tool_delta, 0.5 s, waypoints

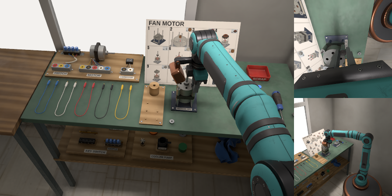R 188 751 725, 0 100 0, 9 0 -100, 20. Camera 882, -1 75 67, 100 1 0

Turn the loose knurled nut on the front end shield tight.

R499500499500500652480
